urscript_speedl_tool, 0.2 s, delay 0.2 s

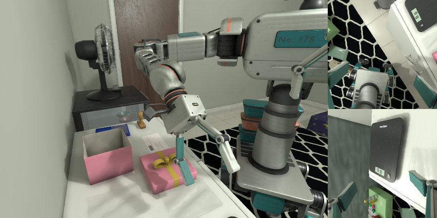R 91 270 279, 31 66 -68, -52 72 46, 122. L 358 121 324, 0 100 0, -93 0 37, 144. Camera 386, -1 38 93, 100 2 0

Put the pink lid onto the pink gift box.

speedl(in_tool([-0.021, 0.083, -0.046, -0.54, -0.11, 0.23]), a=5) # right
rq_move(39) # right
speedl(in_tool([0.000, 0.000, 0.000, 0.00, 0.00, 0.00]), a=5) # left
rq_move(0) # left
